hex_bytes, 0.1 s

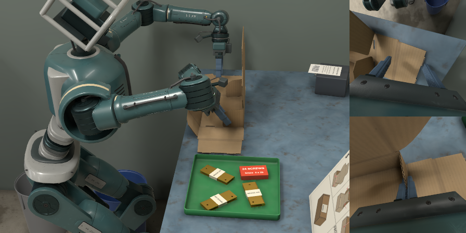R 137 1012 1686, 58 81 -8, -14 0 -99, 2. L 135 1005 2040, -4 95 -29, 12 30 95, 84. Base. Camera 1040, -2 51 86, 100 4 0

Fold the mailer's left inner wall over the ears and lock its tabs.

800800800800800800FFF8008008008008008003C2800800800
